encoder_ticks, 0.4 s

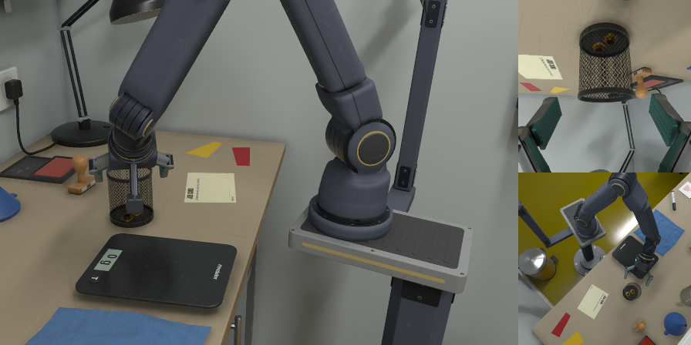R joints -41 24 -8 127 -66 48 139, 485 59 111, 46 -55 -69, 77 64 0, 96. Camera -43 742 493, 36 -84 -40, -91 -41 5
1582,2321,1961,3488,1292,2591,3628,96

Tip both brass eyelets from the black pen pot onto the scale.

1623,2411,1913,3475,1184,2504,3705,73
